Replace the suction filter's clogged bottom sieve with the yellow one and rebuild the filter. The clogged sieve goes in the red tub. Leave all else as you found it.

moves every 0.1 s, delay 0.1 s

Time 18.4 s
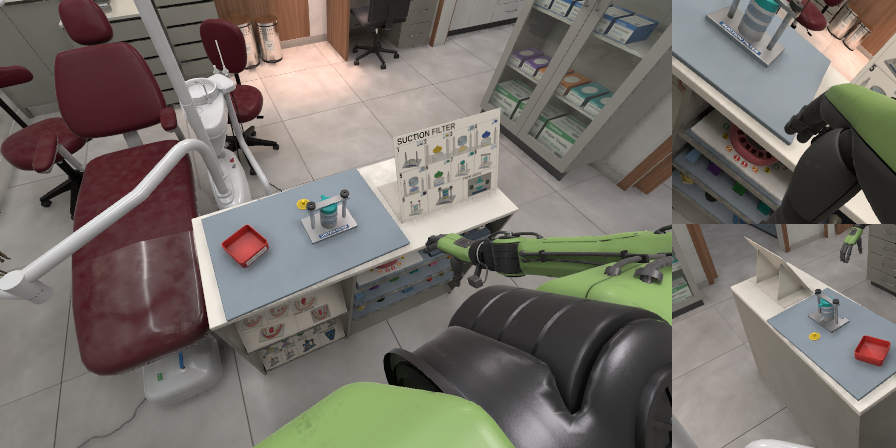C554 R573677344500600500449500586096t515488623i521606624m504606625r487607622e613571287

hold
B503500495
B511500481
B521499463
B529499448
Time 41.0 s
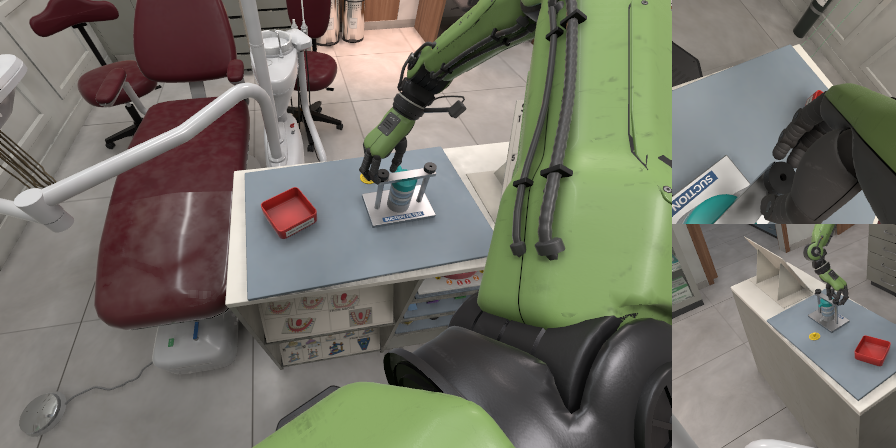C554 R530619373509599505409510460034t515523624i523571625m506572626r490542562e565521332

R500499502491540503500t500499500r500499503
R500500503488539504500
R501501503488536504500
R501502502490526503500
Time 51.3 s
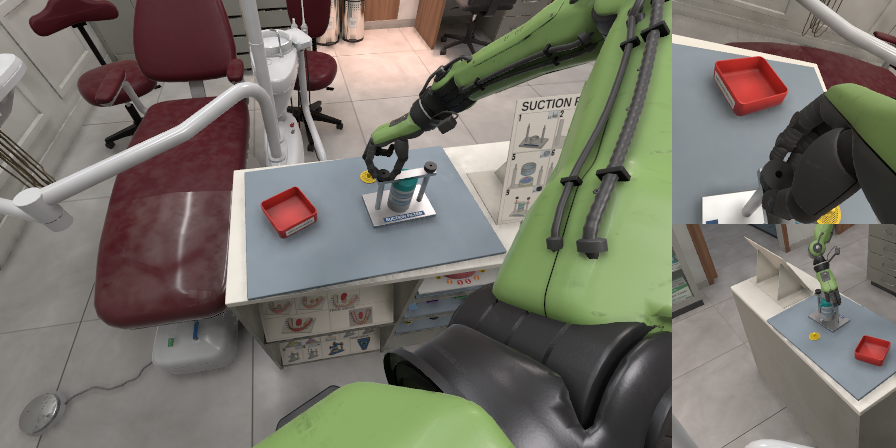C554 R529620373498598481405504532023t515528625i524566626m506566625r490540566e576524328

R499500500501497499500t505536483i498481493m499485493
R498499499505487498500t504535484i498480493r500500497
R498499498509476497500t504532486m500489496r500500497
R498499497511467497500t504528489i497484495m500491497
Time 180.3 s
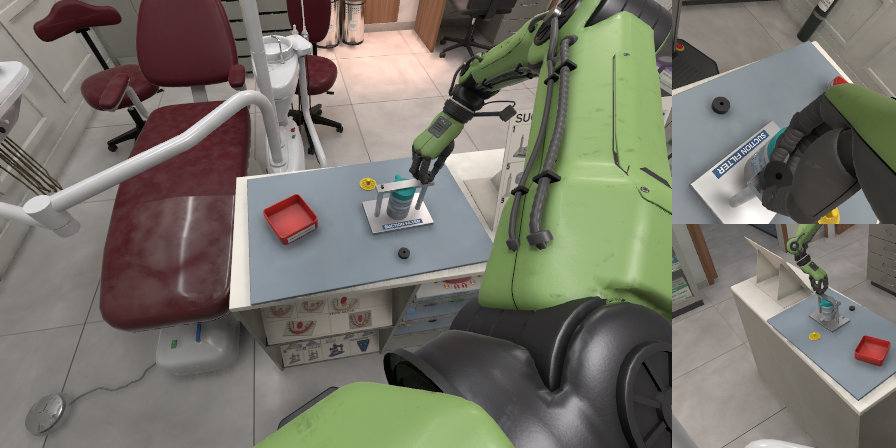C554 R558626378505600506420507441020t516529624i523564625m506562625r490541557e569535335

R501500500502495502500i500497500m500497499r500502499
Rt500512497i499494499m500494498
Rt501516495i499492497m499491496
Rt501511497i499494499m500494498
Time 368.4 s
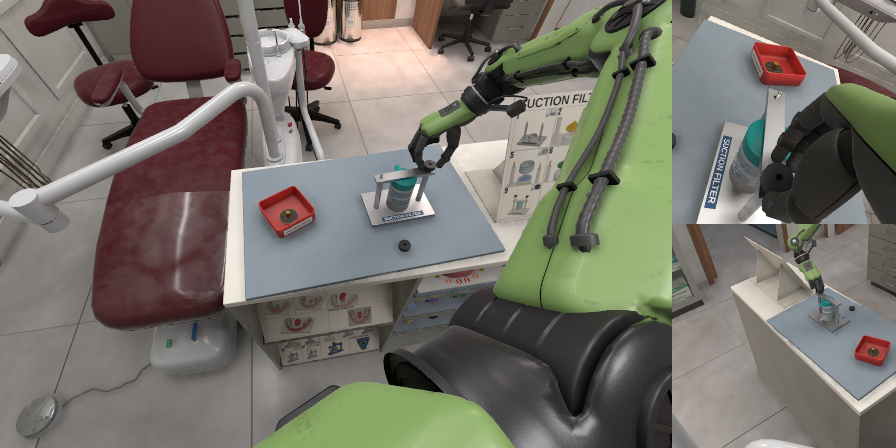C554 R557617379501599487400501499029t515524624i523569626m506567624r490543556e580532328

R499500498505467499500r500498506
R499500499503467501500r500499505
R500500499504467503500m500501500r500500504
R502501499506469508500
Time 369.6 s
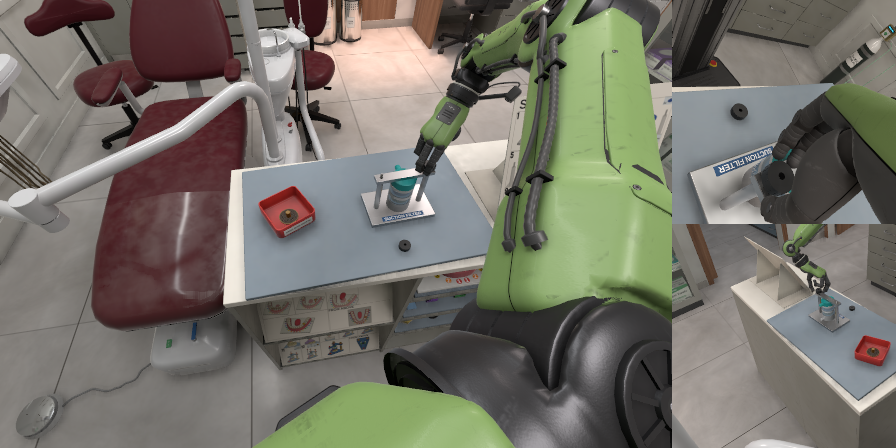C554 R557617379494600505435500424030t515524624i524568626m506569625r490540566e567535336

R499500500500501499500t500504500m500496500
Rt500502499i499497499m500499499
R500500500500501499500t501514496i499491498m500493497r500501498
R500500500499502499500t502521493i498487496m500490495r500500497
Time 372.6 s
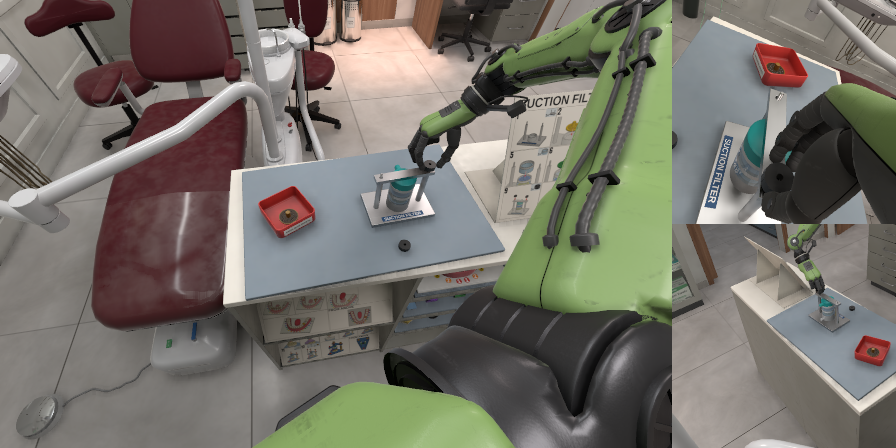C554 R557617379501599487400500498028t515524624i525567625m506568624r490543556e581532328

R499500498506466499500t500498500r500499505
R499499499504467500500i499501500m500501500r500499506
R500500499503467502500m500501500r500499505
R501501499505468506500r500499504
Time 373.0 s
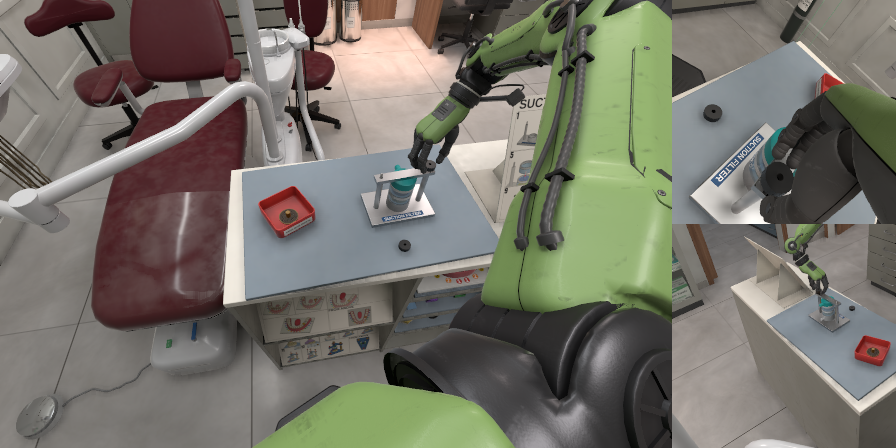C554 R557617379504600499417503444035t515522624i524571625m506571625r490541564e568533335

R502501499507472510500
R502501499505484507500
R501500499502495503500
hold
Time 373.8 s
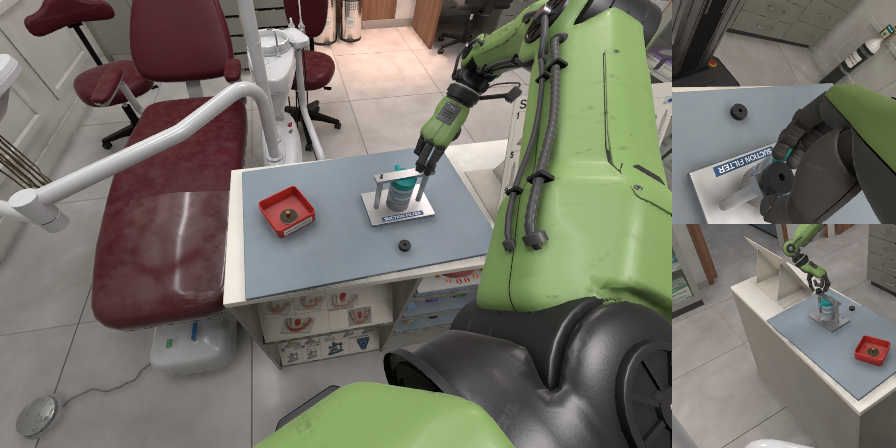C554 R557617378494600505435500424030t515524624i524569625m506568625r490540566e567534336

Rt500503500i500495500m500495500
R499500500500501499500t500503500m500497500
R499500500499501499500
R500500500499501499500t500503501i500501500m500501500
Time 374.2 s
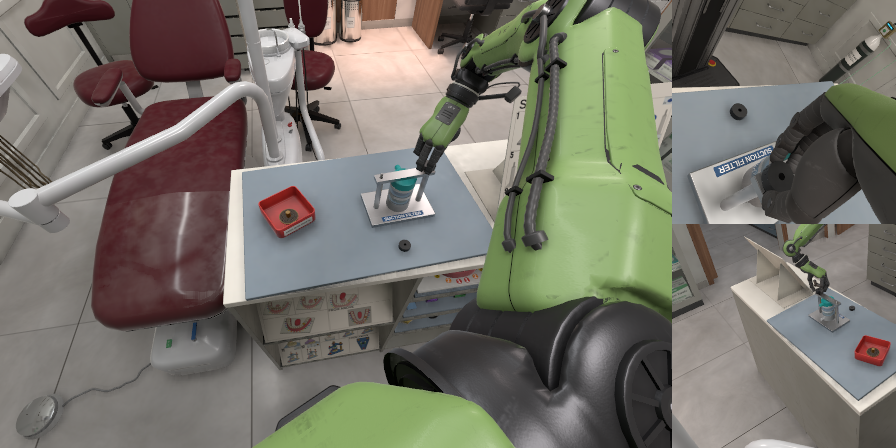C554 R557617379495600505434500425023t515526624i524565626m506565625r490540566e567535336

R500500500499503498500t500507499i499496499m500496499
R499500501497512495500t502522493i498487496m499488495r500500498
R498500501495521491500t504534485i497480493m499481492r500500497
R498499500495528493500t503529488i498484494m499485493
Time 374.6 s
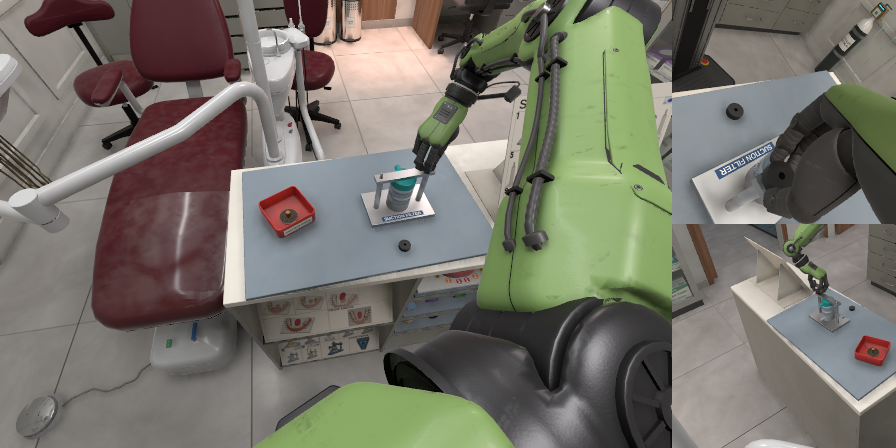C554 R557618379503600500422503438019t515530624i523564625m506563625r490540564e567534336

R499499500496532497500t503525491i498484495m500486495r500500497
R501499500496533499500t502521493i499488497m500490497r500500497
R501499501495534501500t502514496i499491498m500493498
R501500501493535502500t502512497i499493498m500494498r500501497
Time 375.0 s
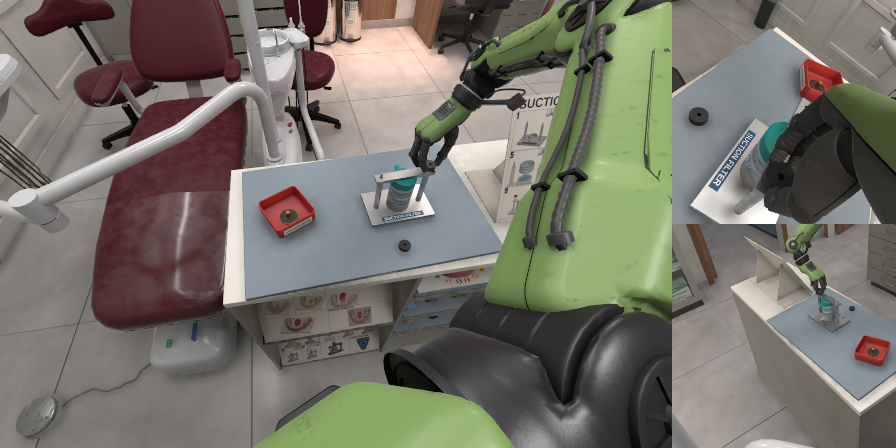C554 R557617379505600492403503476019t514529624i524563626m506563625r490540561e574532332

R501500502491535502500t502509497i499494498m500496498
R501500502490532503500t502506498i499495498m500497499r500501497
R501500501490526503500t502505499i499496499m500498500r500501498
R501500501494515502500t501505499i499497499r500501500
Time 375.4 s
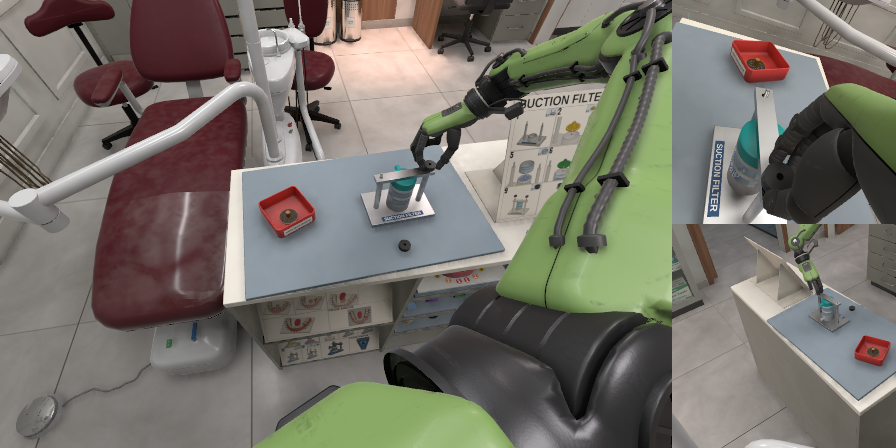C554 R557617379492597477404499530021t515527624i524563625m506563625r490542557e585533325

Rt502510498i499495499m500496499
Rt502511497i499494498m500495498r500501500
Rt502510498
Rt502508498i499495498m500497499r500500498
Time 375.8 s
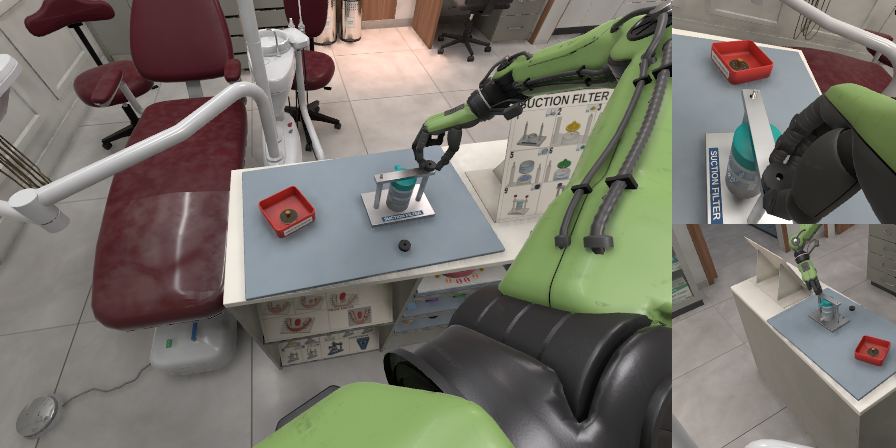C554 R557618379491597476406499534020t515527624i524563625m506562625r490543557e586534325

Rt502509498r500500499
Rt501506499i500497499m500498499
Rt500501500i500499500m500499500r500500501
R499499499501497500500t500499500i500501500m500501500
R499498499505487498500t500498500i500502500m500502500
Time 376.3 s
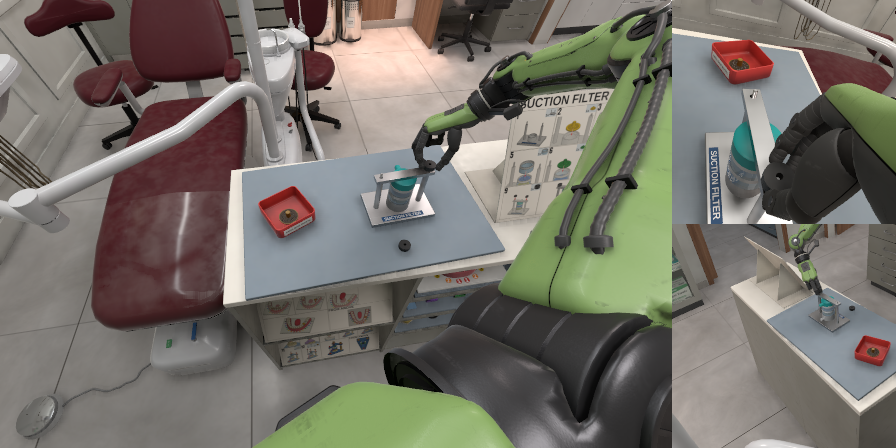C554 R557617379491597477405499532023t515526624i524564626m506563625r490543557e586534325

R499498498509476497500t500497500i500504500m500504500
R498499497510469497500t500495500i500507500m500507500r500500501
R498499497510466498500t500497500i500507500m500507500r500498504
R499499498508466498500t500498500i500504500r500498506
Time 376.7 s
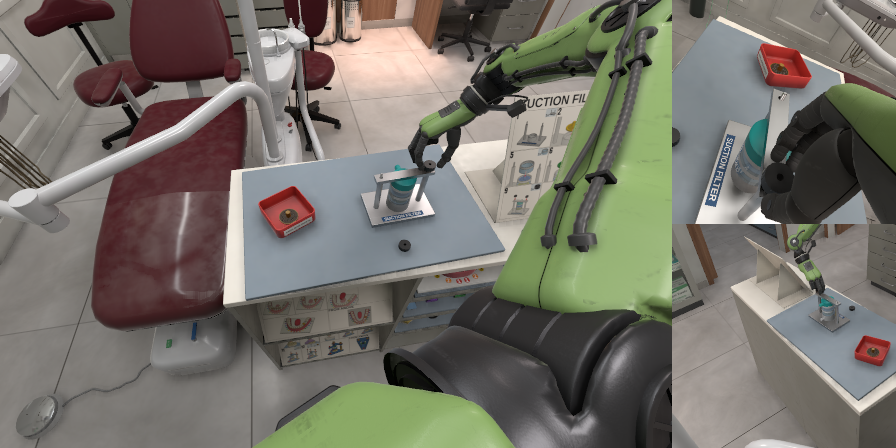C554 R557617379502599490401501489033t515522624i524571626m506570625r490542559e579532329

R500499499505466499500r500498506
R500500499504467500500r500499504
R500501499504467503500r500500503
R501501499506469507500
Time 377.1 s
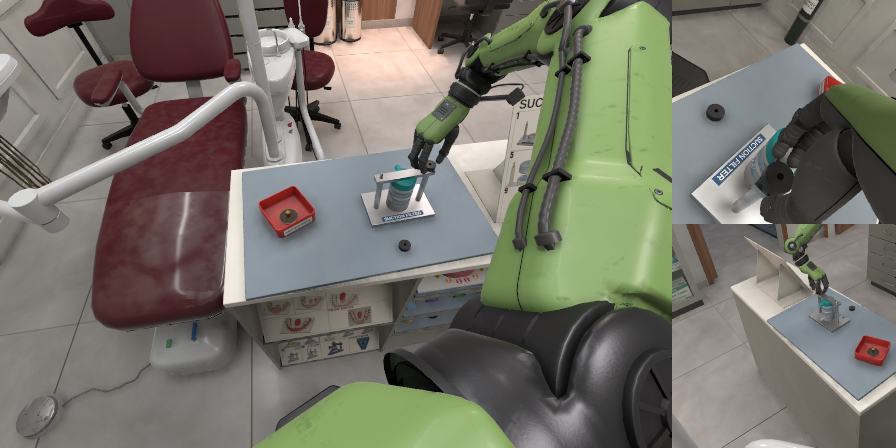C554 R557617379504600499419503442036t515522624i524572626m506572625r490540565e568533335

R502501499507474509500r500500501
R501501498504486506500
R500500499501496502500
hold
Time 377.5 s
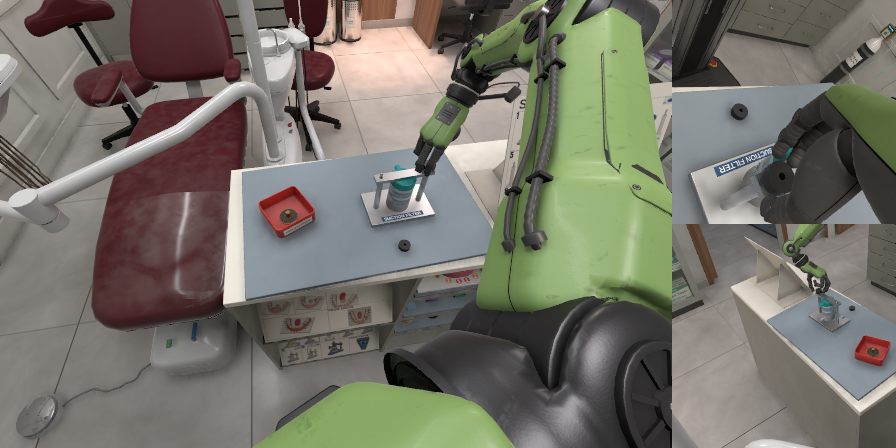C554 R557617378494600505435500424036t515522624i524572626m506572625r490540566e567535336

hold
Rt500505500i500494500m500495500
hold
R500500500500501500500t500505500i500494500m500495500
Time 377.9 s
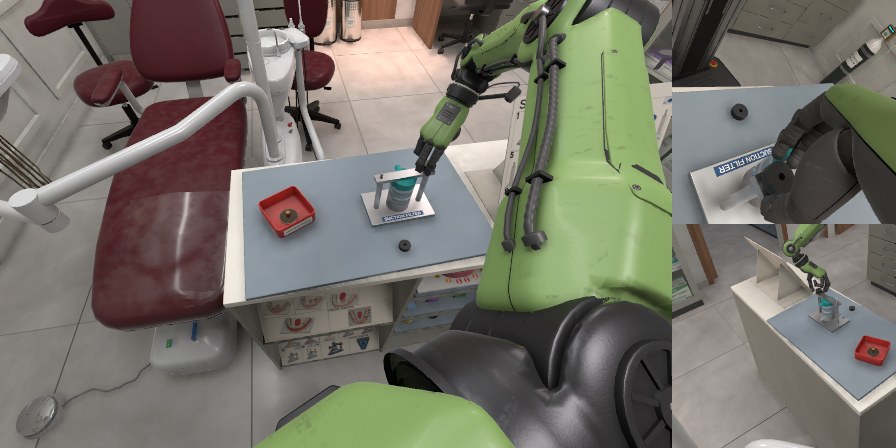C554 R557617379494600505435500424028t515525624i524568626m506568625r490540566e567535336

R500500500500501499500t500504500i500496500m500495500
R499499500500501499500t500503499i499497499m500498499
R499499500500501499500t502518495i498490497m500492497r500500498
R500500500499502499500t503529489i498485495m500487494r500500497
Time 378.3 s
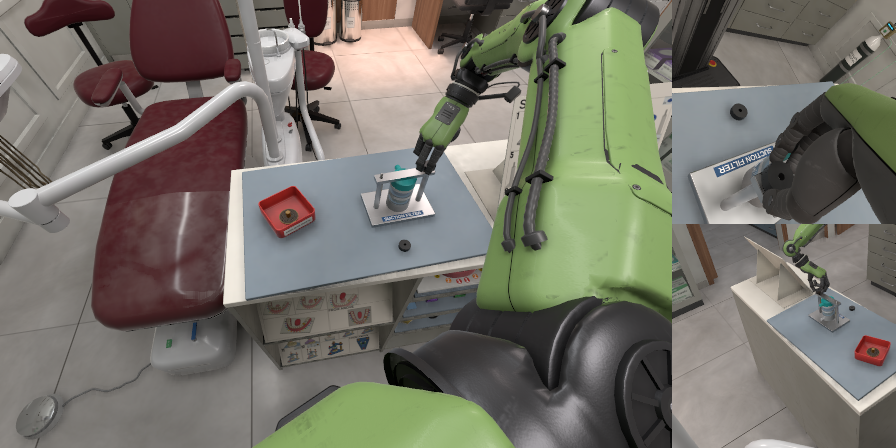C554 R557617379495600505434500425021t515529624i524565625m506565625r490540565e567535336

R500499500499504498500
R498499500497511495500i498484495m499486495r500500497
R498499500495520491500t503525490i497485495m499487495r500500497
R498499500495528493500t503523492i497487496m500489496
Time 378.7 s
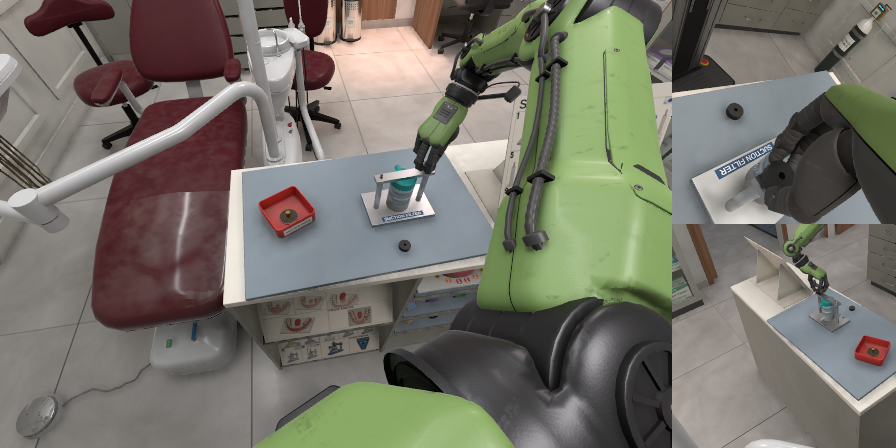C554 R557618378501600501425502434018t515530624i525563625m506564624r490540562e567534336

R499499501496533496500t502519494i498490497m500492497r500500497
R500499501496534499500t502515495i498492497m500495498
R500499501496533501500t502512497i499493498m500496499r500501497
R501499501493534502500t502508498i499495499m500497500
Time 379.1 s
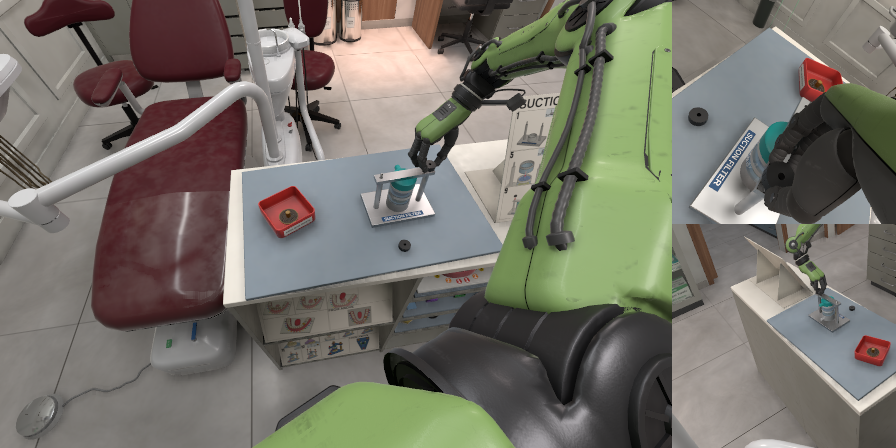C554 R557617379504600491402502483019t515529624i524564625m506564624r490541558e577532330

R501500502491535502500r500501498
R501500502490532503500m500497499r500501499
R501500502490526503500t501507498i499495498m500498499r500501499
R500500501494515502500t500505499i499496499m501499500r500501500
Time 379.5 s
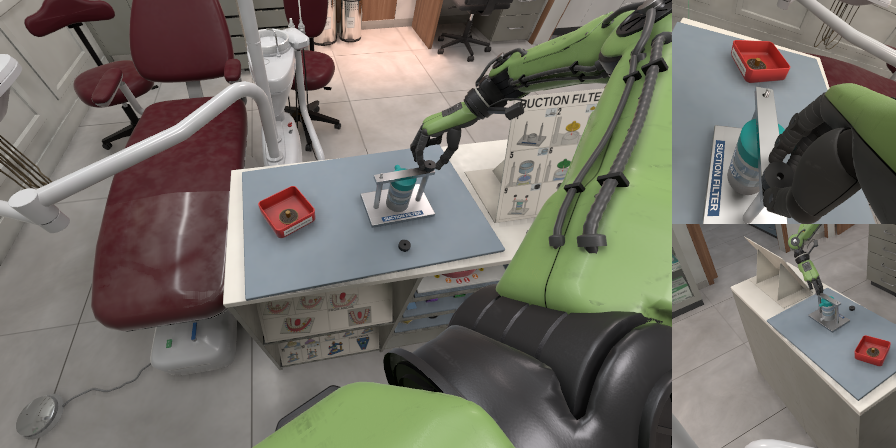C554 R557617379494598479403499525020t515529624i524564626m506564625r490542556e584533326

R499500500498505501500
R499499500t501509498i499495498m500497499
Rt502512497i499494498
Rt502511497
Rt502511497
Rt501508498i499496499m500498500
Rt500502500i500499500m500499500
R499499500502497499500t500499500i500501500m500501500
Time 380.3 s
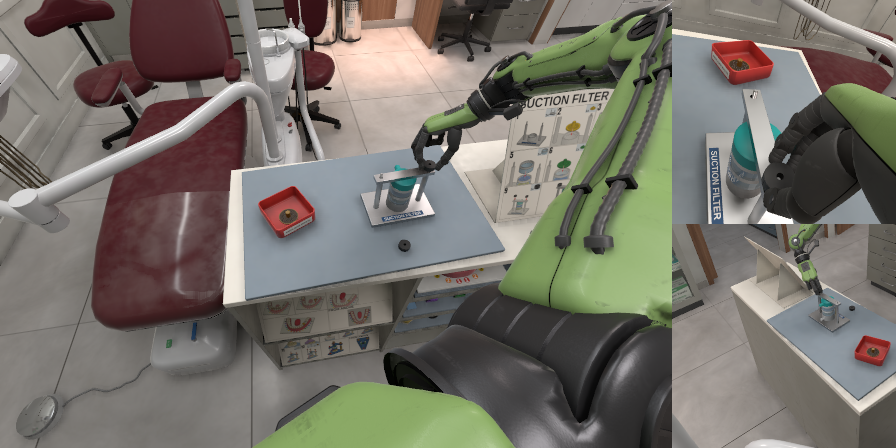C554 R557617379491597476406499534020t515529624i524564625m506564625r490542557e586534325

R499499499505487498500t500497500i500502500m500502500
R499498498509476497500t500497500i500504500m500504500
R498498497510469498500t500495500i500507500m500506500r500500501
R498499497510466498500m500506500r500498505
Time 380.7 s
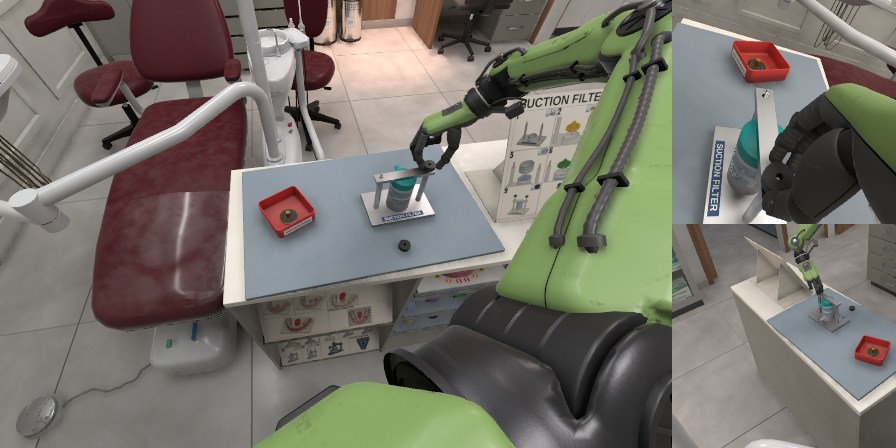C554 R557617379499599484400500509027t515525624i525567626m506567625r490543557e581532328

R499500498508466498500i499504500r500499505
R500500499505466498500i499501500r500499506
R500500499504466500500r500499505
R500500499504467503500
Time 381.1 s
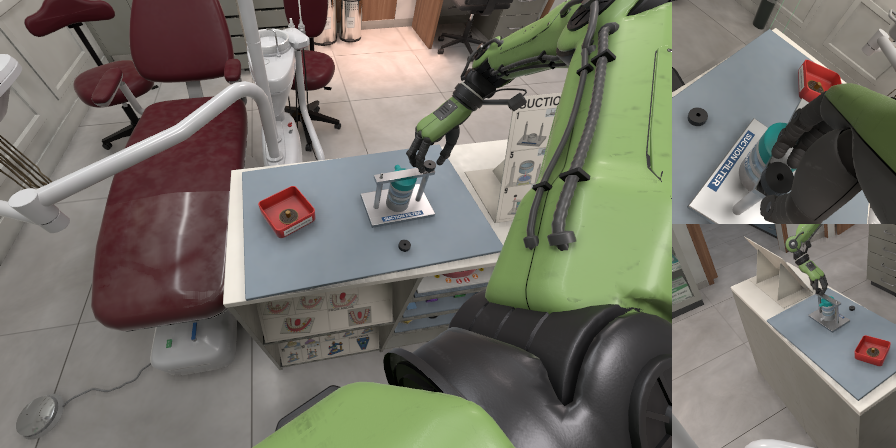C554 R557617379506600496409504458035t515522624i524572626m506572625r490541563e570533334

R501500498506469507500
R502501498507475510500r500500501
R501501499504486506500
hold
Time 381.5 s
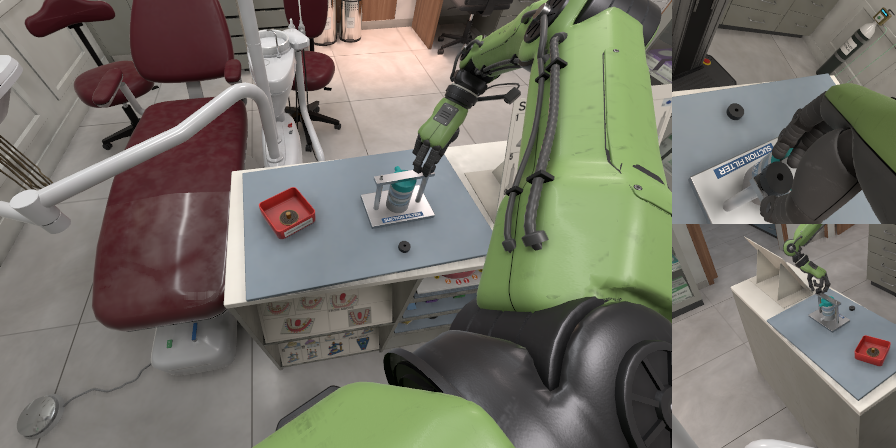C554 R557619378495600506434501425035t515522624i524572626m506572625r490540566e567535336

hold
hold
hold
R501500499t500502500i500497500m500499501
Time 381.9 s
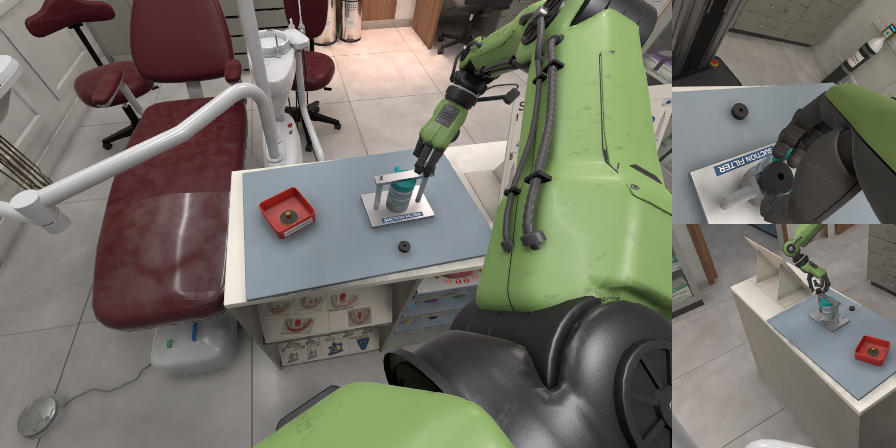C554 R557618379495600506435501424035t515522624i524572626m506572625r490540566e567535336

R500500499t500505500i500494500m500496501
R500500500500501500500i500494500
Rt500504500i500494500m500494500
R500499499499501499500t500504500m501495499
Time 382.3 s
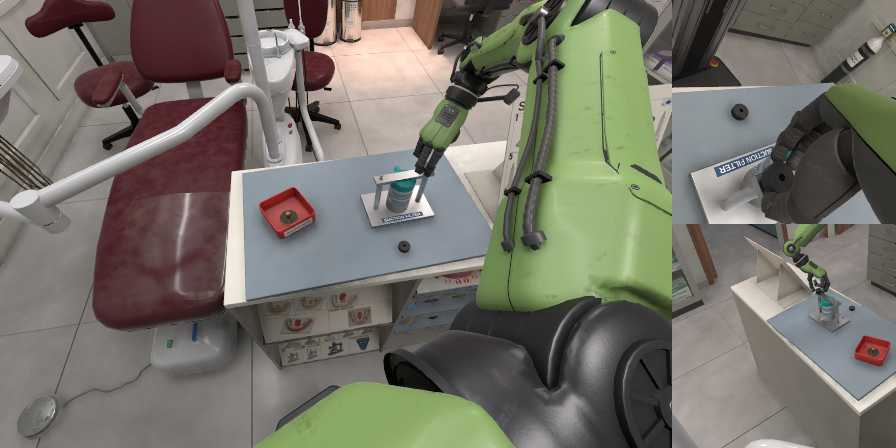C554 R557619378495600506434501424028t515526624i524567626m506569626r490540566e567535336

R499499499499501499500t501511497i499493498m500494497r500500499
R499500500500502499500t502524492i498488496m500489495r500500497
R499500500499504498500
R498499500497511495500r500500497
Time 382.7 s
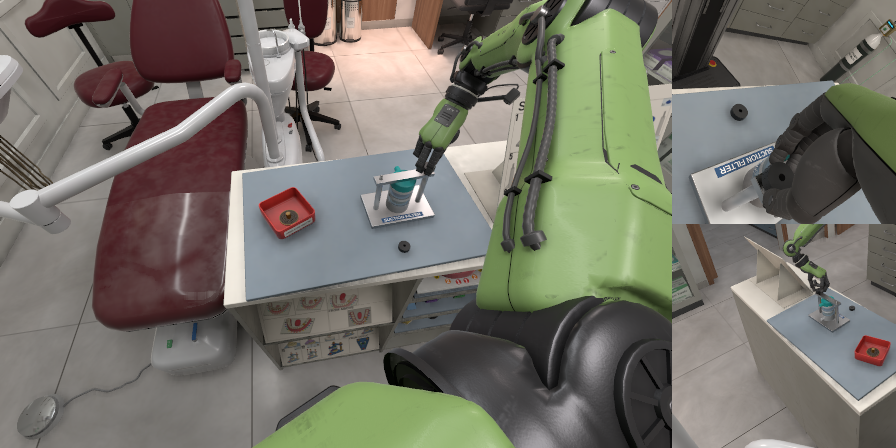C554 R557619378496600505432501426019t515529624i524563625m506564624r490540564e567535336

R498499501495520492500t502520494m499491497r500500497
R498499501495528493500
R499499501496532496500t502518494i499491497m500492497r500500497
R500499501496533499500t501516495i499492497m500494498r500501497
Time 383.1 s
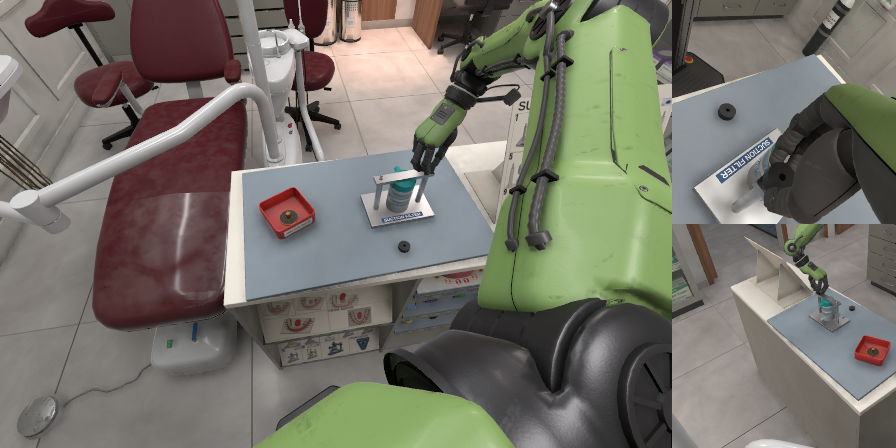C554 R557619378506600497412504453019t515529624i523563625m506564624r490540561e571533333

R500499501496534501500t501513496i499494498m500495499
R500499501493535502500t502512497r500501498
R501499502491535502500m500495499r500501498
R501500502490532503500t502511497
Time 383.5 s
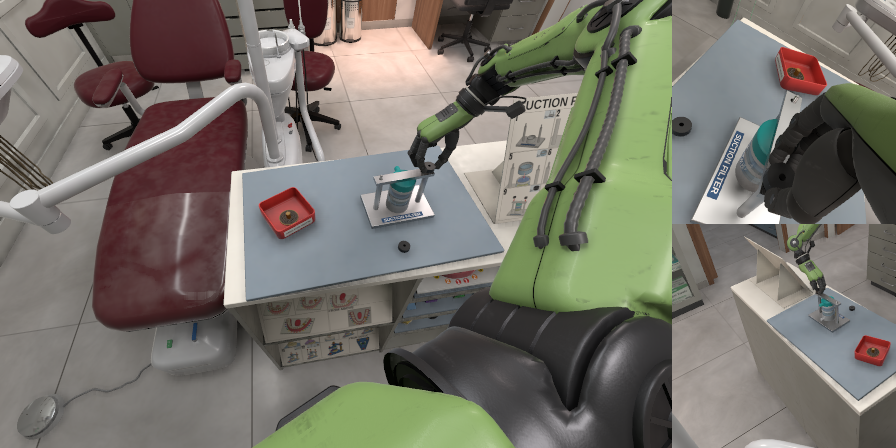C554 R557618378501599486400501503020t514529624i524563625m506564625r490541558e582533327

R501500502491526503500i499495499r500501499
R500500501494515502500t502511497m500496499r500501499
R500500501
hold
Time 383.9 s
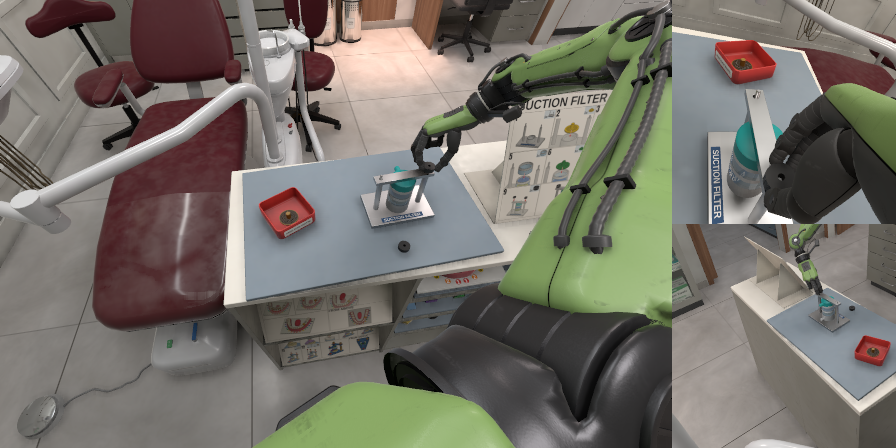C554 R557618379491597476406499533020t514529624i524563625m506564625r490542556e586534325

Rt502510497
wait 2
Rt501507499i500496499m500497500
R500499500500498500500t500502500i500499500m500499500
R499499499504489499500t500499500i500501500m500501500
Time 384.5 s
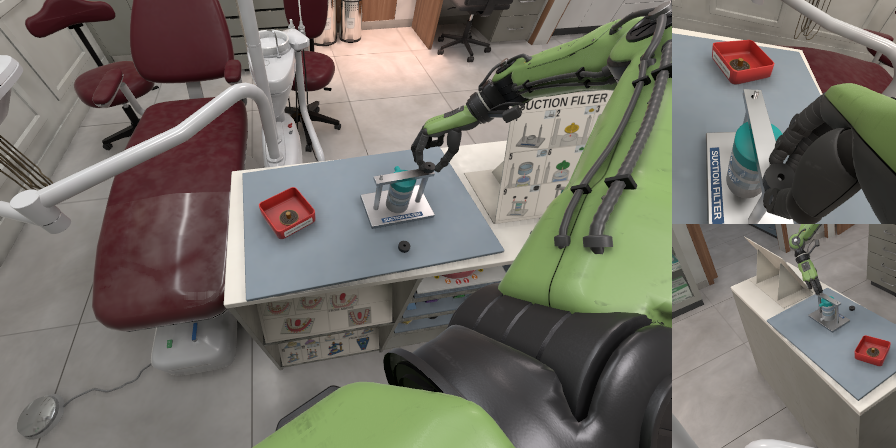C554 R557618379491597476406499533021t515528624i524563626m507564625r490543556e586534325

R498499498508478498500t500498500i499502500m500502500
R498499498510470497500t500497500i500503500m500504500
R499499498510466497500t499496500i500505500m500505500r500500501
R499499498508466498500t500496500i500507500m500505500r500498505
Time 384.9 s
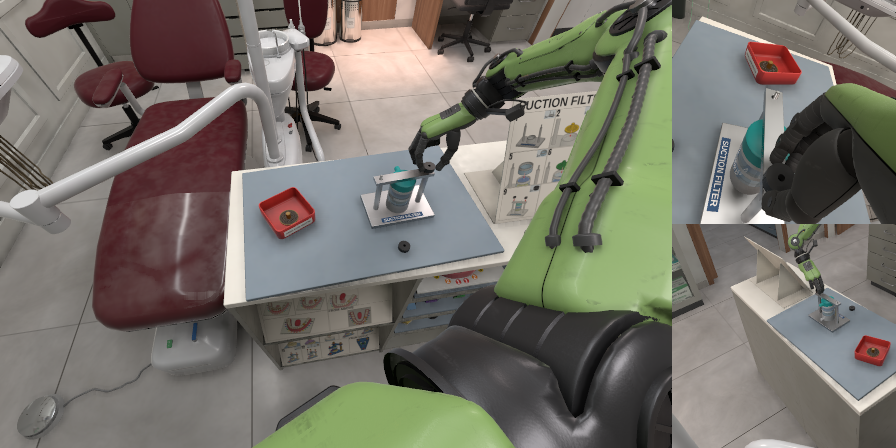C554 R557618378501599487400501498027t515525624i524566626m507568625r490543556e579532329

R499499499506466499500t500497500r500499505
R500500499504466500500i500503500r500499505
R500500499503467502500r500499505
R501501499505469506500r500499505
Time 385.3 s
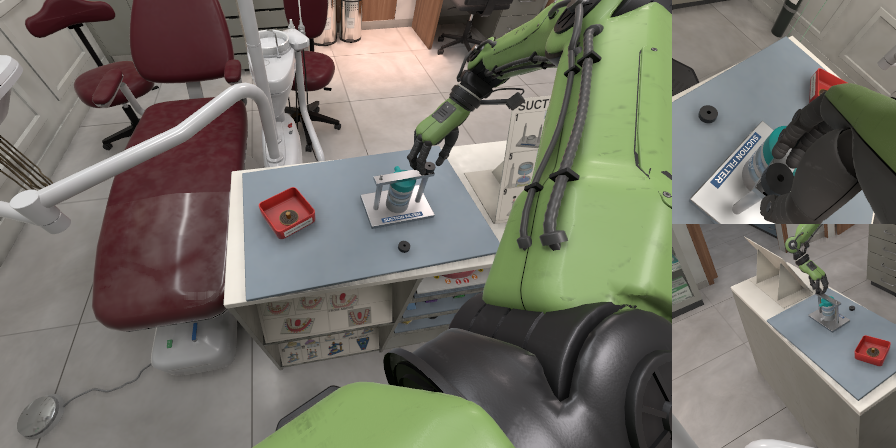C554 R557618378505600497411504454035t515522624i524572626m507572625r490542561e571533334

R502502499507472510500
R502501499505483507500
hold
hold
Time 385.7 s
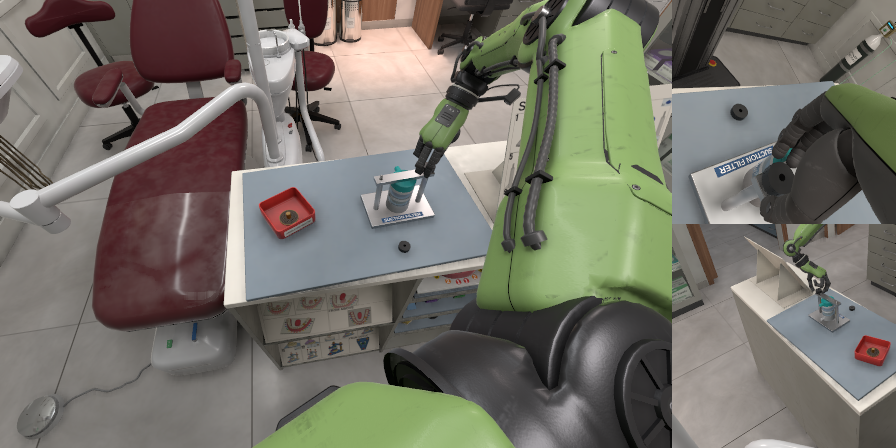C554 R557618378495600505435500424035t515522624i524572626m507572625r490540566e567535336

hold
hold
hold
R500502500
hold
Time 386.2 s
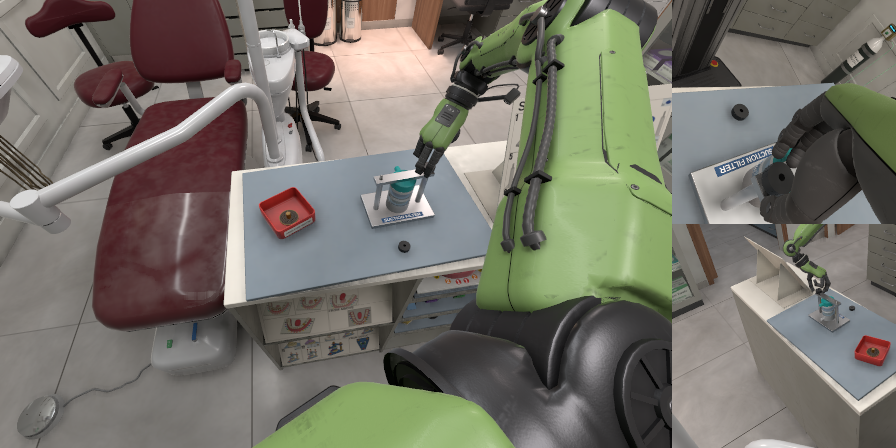C554 R557618378495600505435501424035t515522624i524572626m507572625r490541566e567535336

R499501499
R499500500500500501500
R500500500
hold
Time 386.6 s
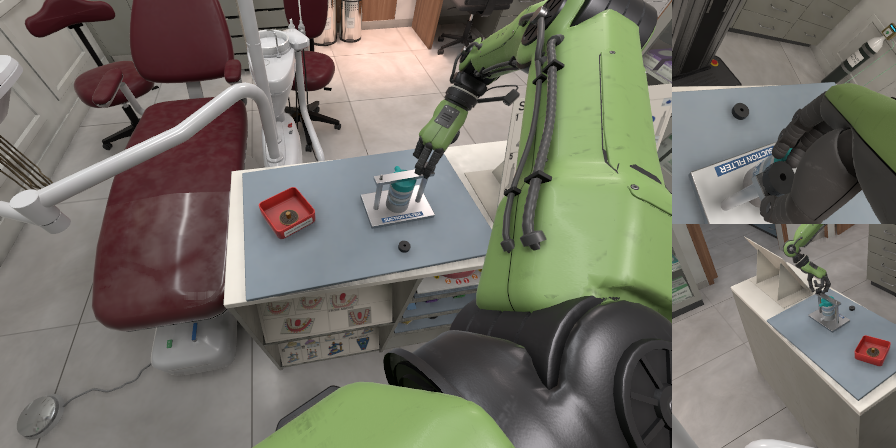C554 R557618378494600506435501424035t515522624i524572626m507572625r490541566e567535336

hold
R500499500t500505500i500493499m500495500
R499498500
R499498500500501499500t500505500i500494500m500495500
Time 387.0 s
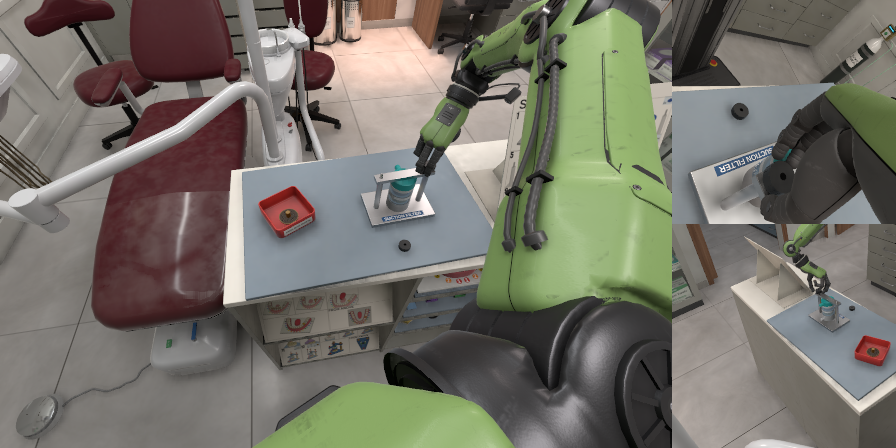C554 R557618378494600506435500424030t515524624i524569625m507569625r490541566e567535336

Rt500504500i500497500m500496500
R500499500500501499500t500504499m500498499
R500499500500501499500t502522493i498490497m499490496r500500498
R500499500500501499500t504536484i497482493m499483492r500500497
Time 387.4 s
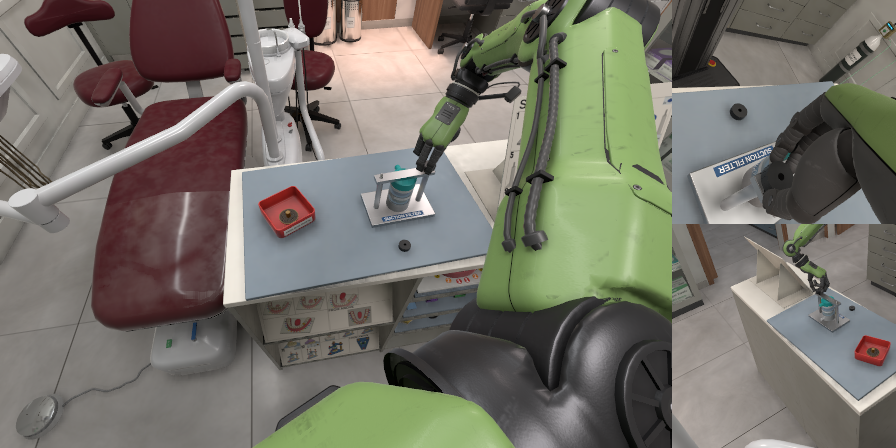C554 R557617379495600505434500425021t515529624i524565625m506565625r490541565e567534336

R499499500499503498500t504536483i497481492m499483492
R498499500497512494500t504533485i498480493r500500497
R498498500495521491500t504529488i498483494m499486494r500500497
R498498500495528493500t504521493i498488497m500490497
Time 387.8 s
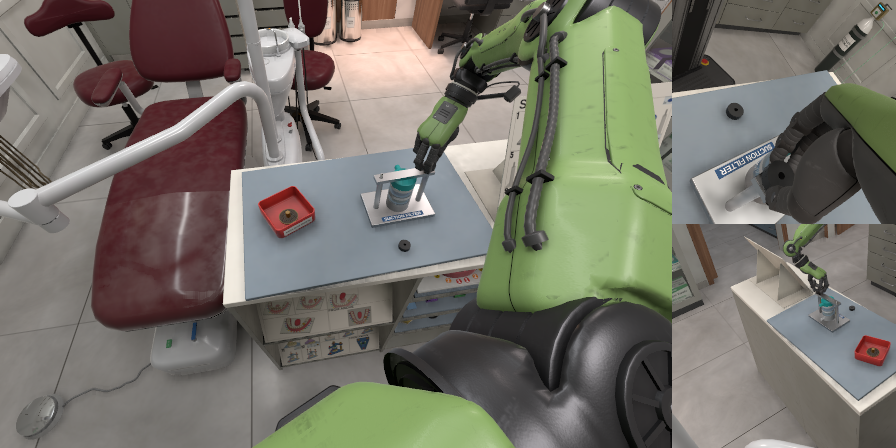C554 R557617379503600500422503438018t514531624i525564625m506563624r490541561e567534335

R499499500496532496500t503514496i498493498m500494498r500500497
R500499500497533499500t503510497i498495498m501496499
R500499500496534501500t503508498i499495499m500498500r500501497
R500499501493535502500t503507499i499496499
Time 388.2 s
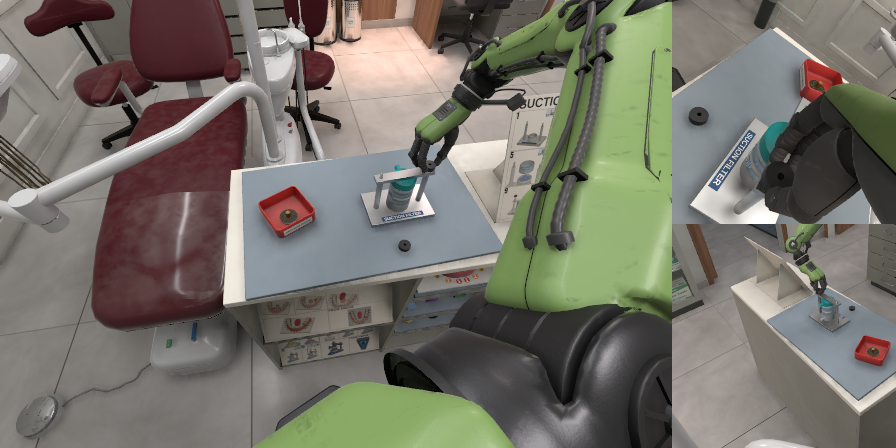C554 R557618379504600491402502483020t514529624i524565625m506563625r490541558e577532330

R501500501490535502500t503509498i499495499m500497499r500501498
R501500502489531503500t503510497r500501499
R501500502490526503500t503509497r500501499
R500500501494515502500t503508498m500498500r500501499
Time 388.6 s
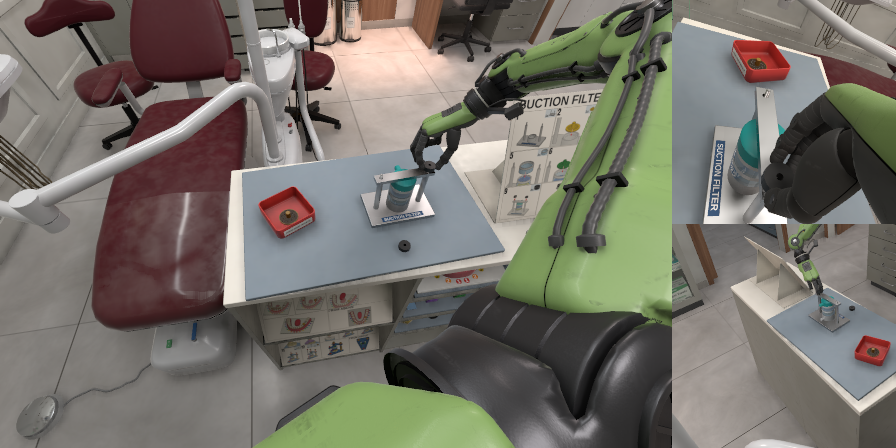C554 R557617379494597478403500525020t514529624i523564625m506563625r490542556e584533326

Rt503510497m500497499
R499499499500501500500t503511497i499494498
Rt503512497
Rt503514496i499493498m500496499
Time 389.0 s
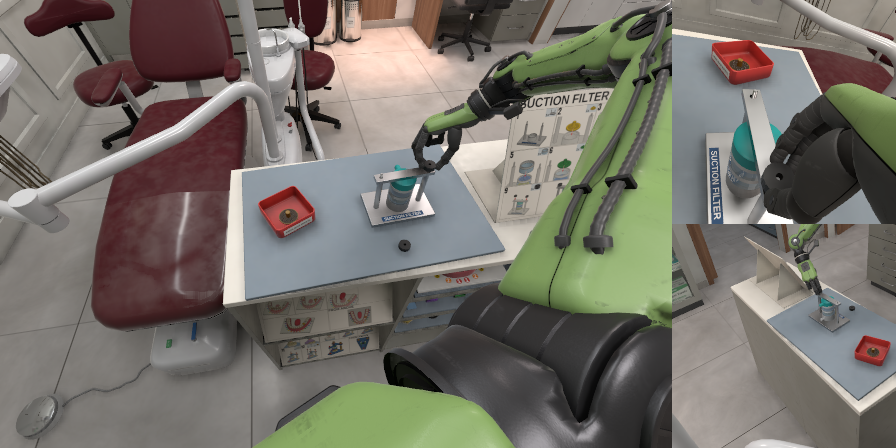C554 R557617379491597476406499534020t515529624i523564625m506563624r490543556e586534325

hold
Rt503512497i499494498m500497499
Rt501505499i500498499m500499499
R499499499501499499500t500499500i500501500m500501500
R499499499504491498500t500498500i500502500m500502500
R498499498507481498500t500497500i500503500m500503500
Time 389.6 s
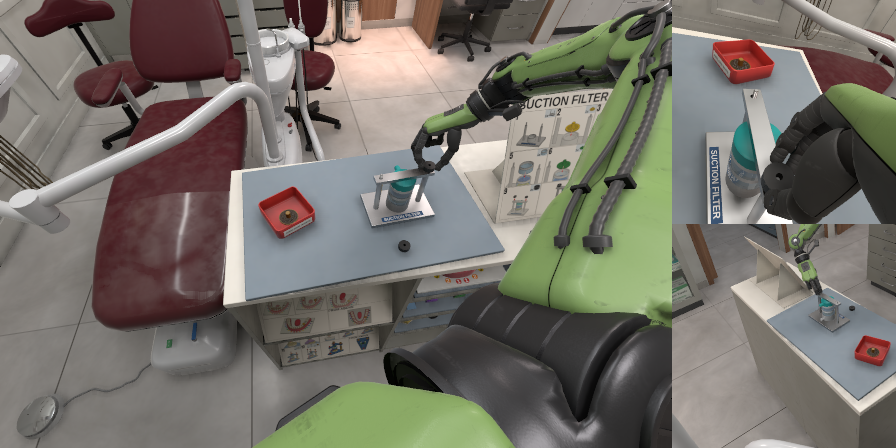C554 R557618379492597477405500531022t514527624i523565625m506564624r490543555e586534325

R498499498509472498500t500496500i500504500m500504500
R499499499511466497500t500495500i500505500m500507500r500499504
R499499498509465498500t501497500i500504500m500505501r500499505
R499500498506466498500r500499506
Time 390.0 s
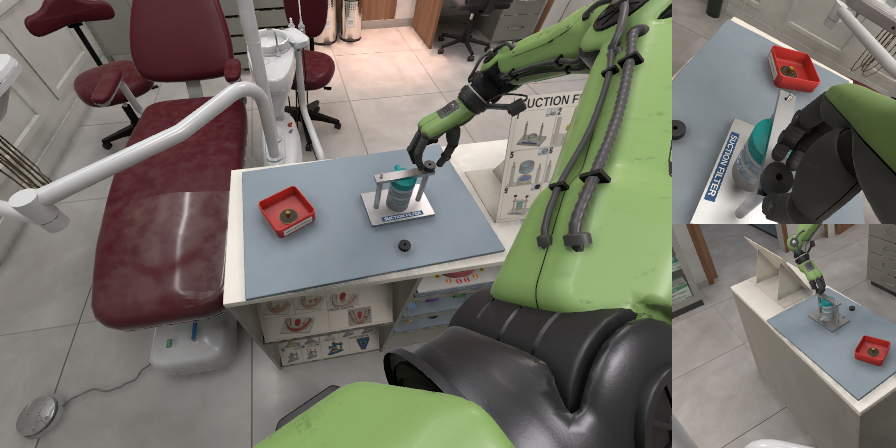C554 R557617379504600492402502481033t514522624i523571625m506571625r490542559e577532330

R499500498504467499500r500499506
R500500499503467501500r500499505
R501500499505468506500
R502500499507471510500r500499502
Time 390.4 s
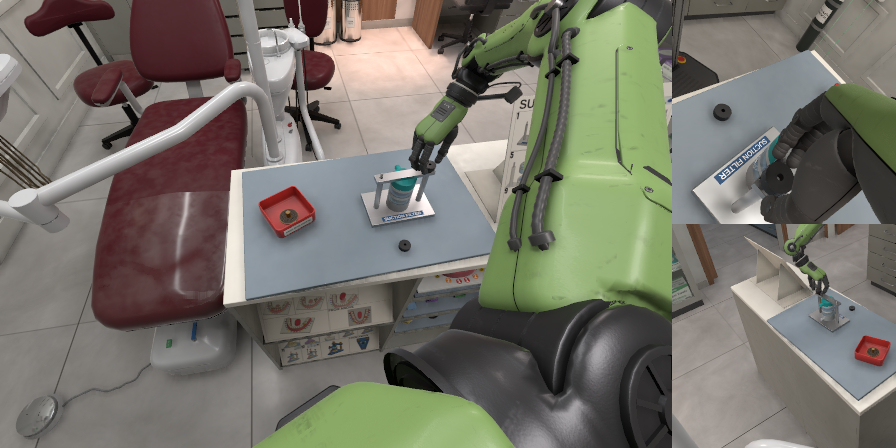C554 R557617379504600499419503441035t515522624i523572625m506572625r490541565e568533335

R502500499506481508500
hold
hold
R500500500500500500500t500502500i500498500m500497500
